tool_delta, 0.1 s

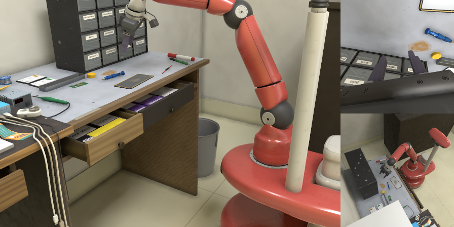R -169 283 1308, -29 92 27, -24 20 -95, 51. Camera 1099, -1 40 92, 100 2 0

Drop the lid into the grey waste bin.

R470554505497496518500
